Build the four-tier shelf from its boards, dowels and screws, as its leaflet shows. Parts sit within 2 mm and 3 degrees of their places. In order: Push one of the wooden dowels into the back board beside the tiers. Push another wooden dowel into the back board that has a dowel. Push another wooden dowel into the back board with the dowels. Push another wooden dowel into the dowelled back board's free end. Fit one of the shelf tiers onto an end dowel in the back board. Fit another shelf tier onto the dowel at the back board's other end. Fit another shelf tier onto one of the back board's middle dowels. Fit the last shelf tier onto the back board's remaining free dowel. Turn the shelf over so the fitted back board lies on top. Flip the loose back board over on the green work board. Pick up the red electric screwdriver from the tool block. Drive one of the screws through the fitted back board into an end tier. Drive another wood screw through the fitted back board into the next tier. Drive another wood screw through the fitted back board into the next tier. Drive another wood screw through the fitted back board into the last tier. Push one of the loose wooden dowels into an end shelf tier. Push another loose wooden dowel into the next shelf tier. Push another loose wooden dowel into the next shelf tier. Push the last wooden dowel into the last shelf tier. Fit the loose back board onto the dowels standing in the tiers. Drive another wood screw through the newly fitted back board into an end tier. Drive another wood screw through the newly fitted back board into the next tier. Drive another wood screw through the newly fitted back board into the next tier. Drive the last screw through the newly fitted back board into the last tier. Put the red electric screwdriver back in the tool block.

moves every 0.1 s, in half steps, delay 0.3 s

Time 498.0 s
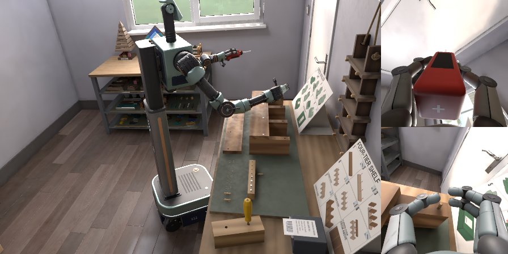C531 R628712698533535588590460482013t500484630i512514630m488514631e531700628 L567677795596499530482576563035t500525644i512473646m488473646e440713766

R516494500467494519500
R514494499469496521500
R513494500470496519500
R510498501476496516500
R506506500485498508500
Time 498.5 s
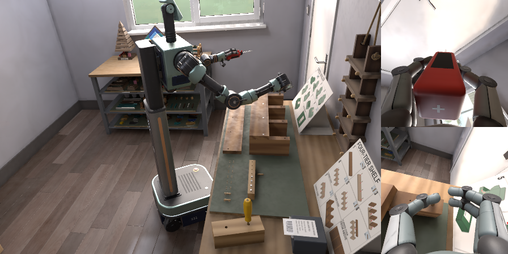C531 R632712697521561576596473495013t500484630i512514630m488514631e543690636 L567678796596499530482576563035t500525644i512473646m488473646e440713766

R501512498492498503500
R498514499
R497512497
R498512496
R498512496
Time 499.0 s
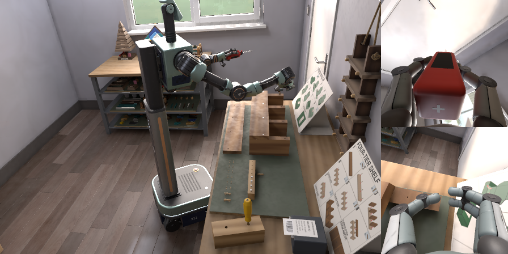C531 R633714698513572568598481501013t500484630i512514630m488514631e548683641 L567678796596499530482576563035t500525644i512473646m488473646e440713766

R500518494
R501524493
R501530493
R502536491
R502540489t500498503
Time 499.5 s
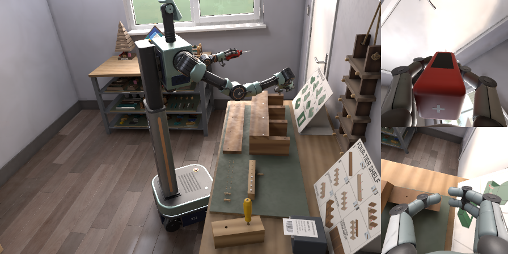C531 R633715698513572568598481501012t500486628i512514630m488514631e548683641 L566677796596498530482576563035t500525644i512473646m488473646e440713766

R502544489
R503548487t500497504
R503548487
Rt500496505
hold
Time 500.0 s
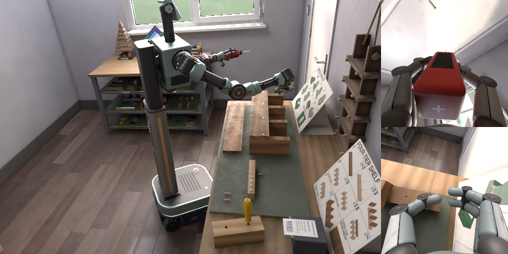C531 R633716698513572568598481501011t500486627i512514630m488514631e549682641 L566677796596498530482576562035t500525644i512473646m488473646e441713766

R503546487498500499500t500495506
hold
Rt500495506
Rt500495506
Rt500494506
hold
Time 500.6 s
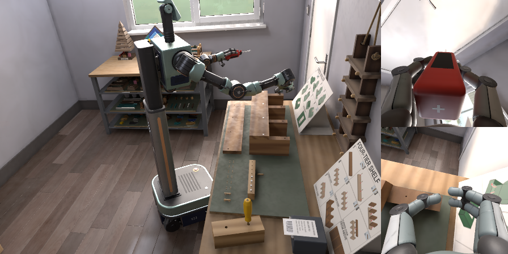C531 R633716698513572568598482500011t500486628i512514630m488514631e549682641 L565677796596498530482576562035t500525644i512473646m488473646e441713766

R502544489t500490506i500503500m500503500
R501522493
R498498496t500489506i500503500
R497478497
R494464500t500491503
R492466501t500499499
Rt500505496
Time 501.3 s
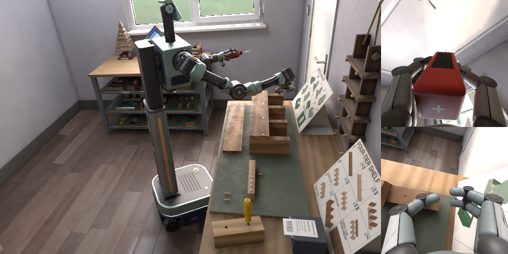C531 R634716697513573567598483500020t500480632i512517630m488517631e549682641 L567678796596499530482576562035t500525644i512473646m488473646e441714766

Rt500506496
Rt500505497
hold
hold
R498496499
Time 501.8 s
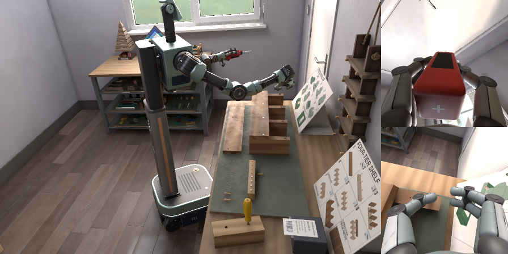C531 R633711698514572568598481501021t500479630i512518631m488517631e549683641 L567677796596499530482576563035t500525644i512473646m488473646e440713766

hold
hold
hold
B500499499
B498495490
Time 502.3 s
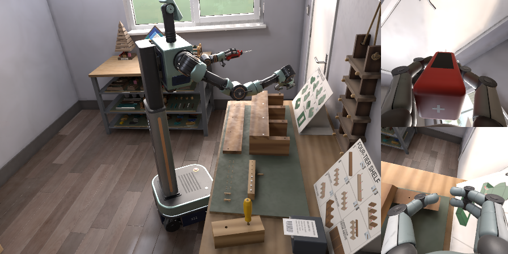C531 R634711698514572568598481501019t500481629i512518631m488517631e549682641 L567677796596499530482576563035t500525644i512473646m488473646e440713766

B495486473
B491477455
B488470442
B487468438
B488469441
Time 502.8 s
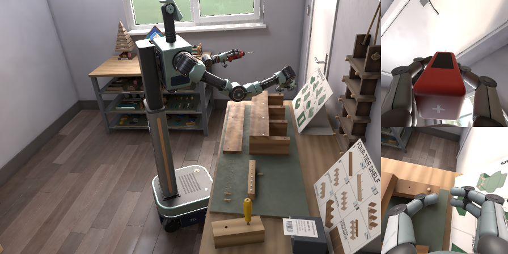C531 R634711681518573566598481494019t500481629i512518631m488517631e545682629 L574678783597499523486576563035t500525644i512473646m488473646e446713761

B491476452
B495486471
hold
hold
hold
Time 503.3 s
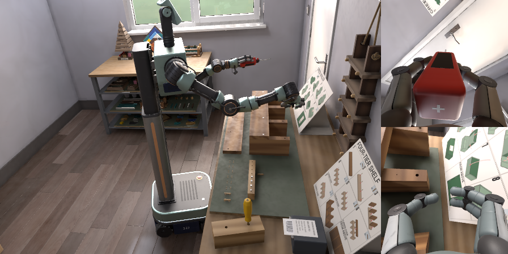C531 R628711630530572563595481476019t500481629i512518631m488517631e532682598 L588677741600498505498576565035t500525644i512473646m488473646e458713746

hold
hold
hold
hold
hold
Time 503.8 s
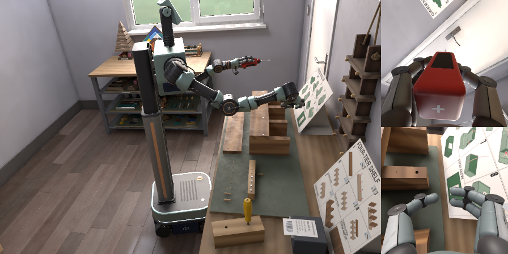C531 R629711632530572562595481476019t500481629i512518631m488517631e532682598 L588678743600499505498576565035t500525644i512473646m488473646e458713746

hold
hold
R488496477500504503500t500502500i500498500m500498500
R479494450499506507500t500501499i500499499m500498499
R466492423500510513500t500503498i500497499m500497498
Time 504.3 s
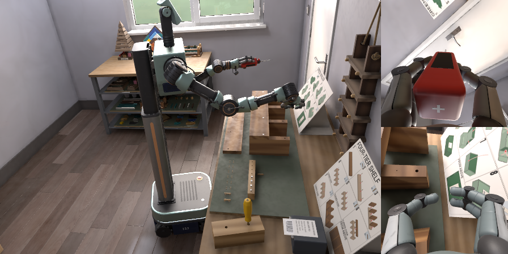C531 R629711631530572562595481476019t500481629i512518631m488517631e532682598 L588678743600499505498576565035t500525644i512473646m488473646e458713746

R458490408497512516500t500500499i500499500m500499500 Lt500465482m500526492
R448490395494516519500t500502499i500498499m500498499
R443488392493516520500t500499501i500501501m500501501
R438488394493518520500t500500502i500500501
R437490398490518521500t500500501
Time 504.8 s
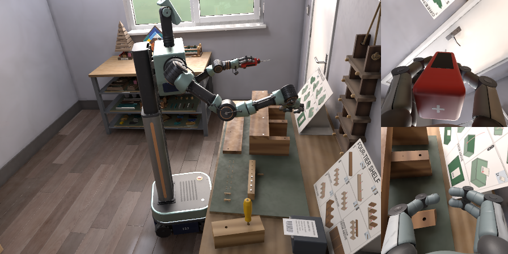C531 R620710612528577558594491467015t500483628i512515630m488515630e527685586 L588677743600499505498576565035t500525644i512473646m488473647e458713746

R436494400489520522500
R433498400487522521500
R433502400486524522500
R432506401485526524500
R433512403483530522500
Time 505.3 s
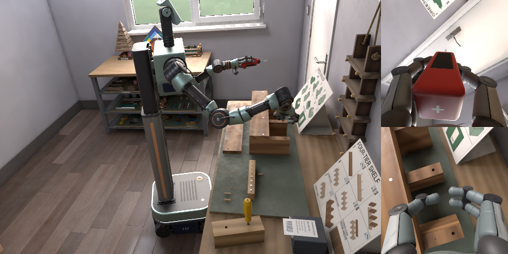C531 R604708585522586546587504451015t500483629i512515631m488516631e516685567 L588678743600499505498576565035t500525644i512473646m488473647e458713746

R434520406482534521500
R434530406480536523500
R435538410482538521500
R437546414480538520500
R437550414481540518500
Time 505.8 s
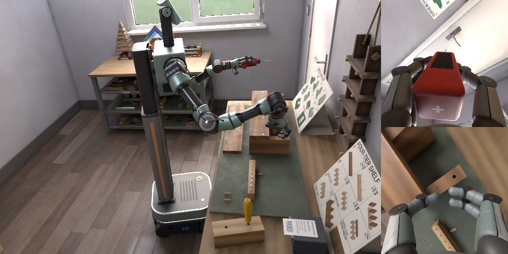C531 R587713559514595527568511427015t500483629i512515631m488516631e503681551 L588677743600499505498576565035t500525644i512473646m488473647e458713746

R439554415480540517500
R439554418480538514500
R445550432482532511500
R455548445485526508500
R475542471490514505500
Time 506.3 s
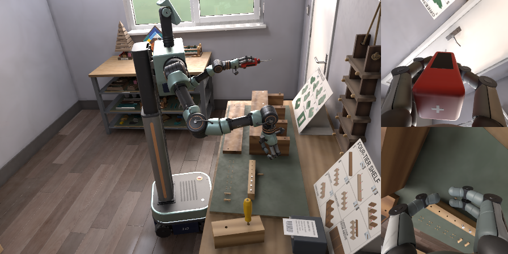C531 R571727536504600508537506407015t500483629i512515631m488516631e490676542 L588677743600499505498576565035t500525644i512473646m488473647e458713746

R491538489
R497524500
hold
hold
hold
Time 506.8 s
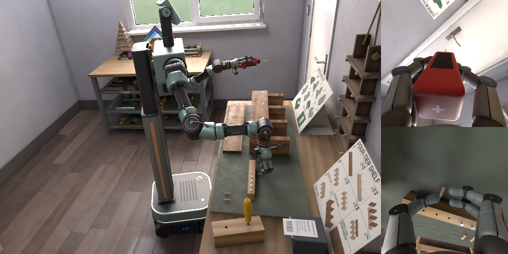C531 R565738528500600500525500403015t500483629i512515631m488516631e486678542 L588678743600499505498576565035t500525644i512473646m488473647e459713746

hold
hold
R497496503
hold
hold
hold
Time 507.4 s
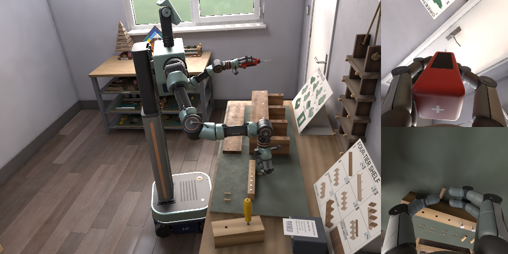C531 R565738528500600500525500403015t500483629i512515631m488516631e486678542 L588678743600499505498576565035t500525644i512473646m488473647e458713746

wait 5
R499504502
R500510503
R500516503500498500500
R502518501
R500520503
R500518503500498500500
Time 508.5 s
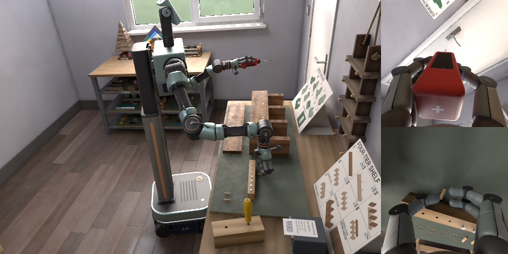C531 R565740529500600500525500403015t500483629i512515631m488516631e487679543 L588677743600499505498576565035t500525644i512473646m488473647e458713746

R499516502
R499512502
R497508500
R497504500
hold
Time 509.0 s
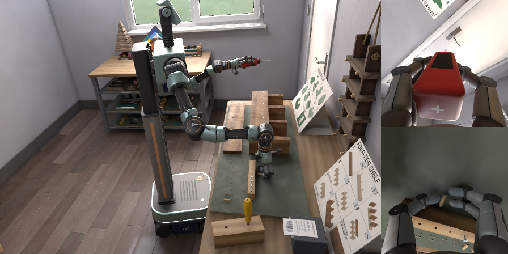C531 R566745529500600500527500404015t500483629i512515631m488516631e488682545 L588677743600499505498576565035t500525644i512473646m488473647e458713746

hold
Rt500505500i500495500m500495500
hold
Ri500495500m500495500
Rt500504500i500495500m500495500
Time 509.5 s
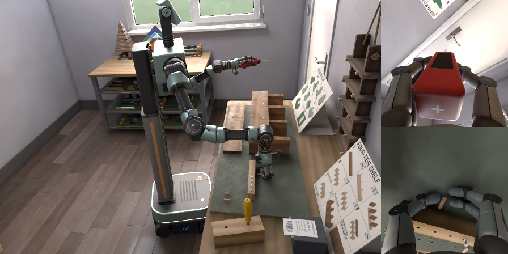C531 R566746529500600500527500404015t500484629i512515631m488515630e488683545 L588677743600499505498576565035t500525644i512473646m488473647e458713746

Ri500495500m500495500
Rt500503500i500495500m500495500
Rt500504500i500495500m500495500
Rt500500499i500500499m500499499
Rt500501498i500500499m500498498
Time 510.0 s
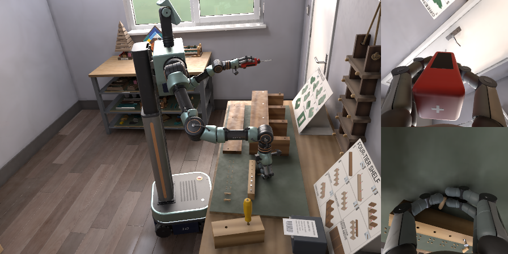C531 R566746529500600500527500404001t500490629i512508631m488508631e488683545 L588678743600499505498576565035t500525644i512473646m488473647e459713746

hold
Rt500503499i500498500m500497499
Rt500504499i500498499m500496499
Ri500498499
Rt500502499
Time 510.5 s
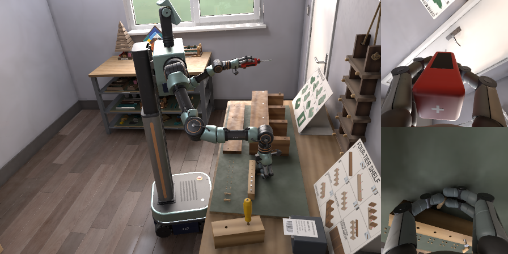C531 R566746529500600500527500404000t500491629i512506630m488508630e488683546 L588678743600499505498576565035t500525644i512473646m488473647e459713746

hold
R499486502
R499462502
R497430500
R497404500
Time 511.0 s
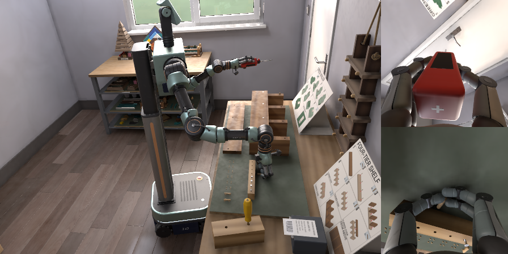C531 R566746529500600500527500404000t500491629i512504629m488508631e488682545 L588677743600499505498576565035t500525644i512473646m488473647e459713746

R496398502
R497402500
R497420500
R499438502
R497458503
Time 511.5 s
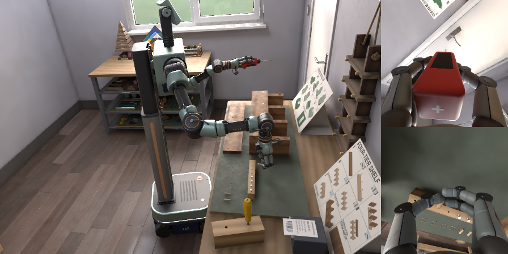C531 R566726529500600500527500404000t500491629i512504629m488507631e487671538 L588677743600499505498576565035t500525644i512473646m488473647e458713746

hold
hold
R497498500
hold
B499499505
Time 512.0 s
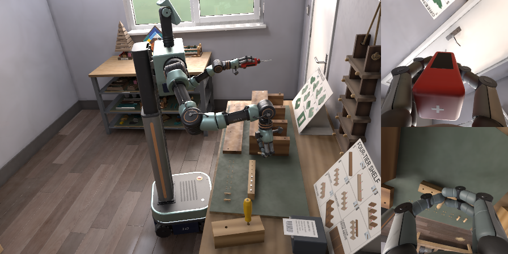C531 R566715529500600500527500404000t500491629i512504629m488507631e487667536 L588678743600499505498576565035t500525644i512473646m488473647e459713746

B497496518
B495491536
B493487553
B491484562
B491484562
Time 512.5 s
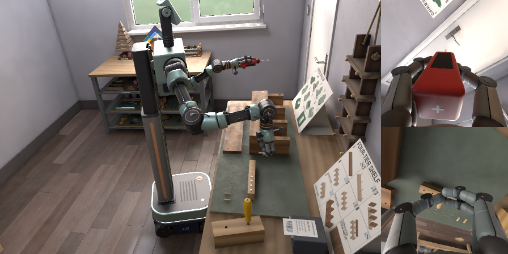C531 R570715532500600500530500405000t500491629i512504629m488507631e492666536 L585678746600499508496576565035t500525644i512473646m488473647e454713745

B492486555
B494490541
B497495522
hold
hold
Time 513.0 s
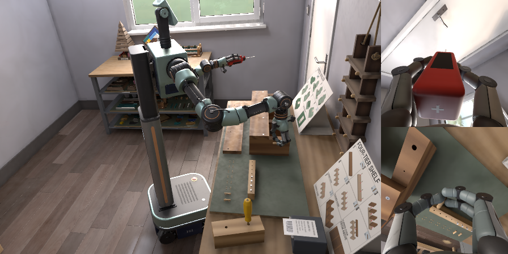C531 R591715551500600500549500413000t500491629i512504629m488507631e514667540 L562677765596499528483576563035t500525644i512473646m488473647e434713737

hold
hold
hold
hold
hold
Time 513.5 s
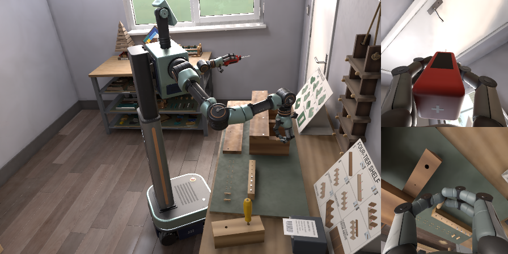C531 R593715554500600500551500414000t500491629i512504629m488507631e515667541 L560678767595499530481576562035t500525644i512473646m488473647e434713737

hold
R505496525505494494500
R512494553513486488500
R519492582520478480500
R521490601524474476500
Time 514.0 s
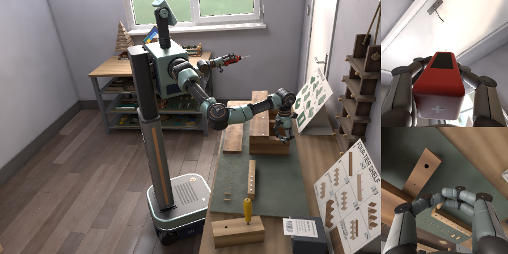C531 R594715556501600501552501414000t500491629i512504629m488507631e515667541 L560678767595499530481576562035t500525644i512473646m488473647e434713736

R525488617531472471500
R527488621532470469500
R527488624533470468500
R527488624533470465500
R527488621534470463500
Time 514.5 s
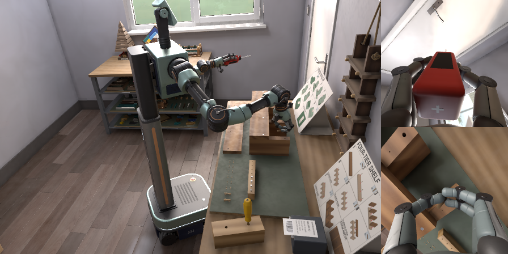C531 R601713582519595526570505429000t500491629i512504629m488507631e515672543 L560677767595499530481576562035t500525644i512473646m488473647e434713736

R526488626536470462500
R527488624536472462500
R526488623533474462500
R526488623533474462500
R526488623533474462500
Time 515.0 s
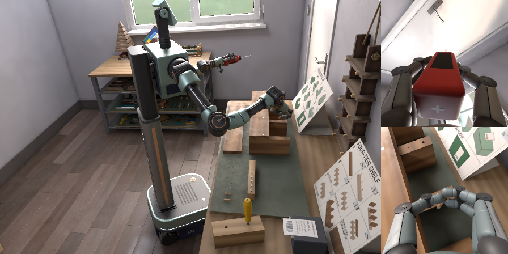C531 R609710616536573559587497451000t500491629i512504629m488507631e515686555 L560677767595499530481576562035t500525644i512473646m488473647e434713736

R527488624533476462500
R529488620531478461500
R524492610529480464500
R516500588522486471500
R508516552514492483500
